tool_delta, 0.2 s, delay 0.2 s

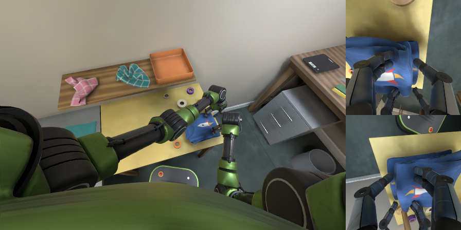R 291 810 299, -25 97 3, -93 -23 -29, 42, tips 0 -30 145, 12 29 146, -12 29 146. L 263 811 413, -20 97 -12, 98 21 7, 42, tips 0 30 146, 12 -29 147, -12 -29 147. Base. Camera 876, 0 89 46, 100 0 0

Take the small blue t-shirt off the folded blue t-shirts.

R501501507500500500494t500503500i500497500m500498500 L499500507500500500493t500496500i500503499m500504499 B500500500
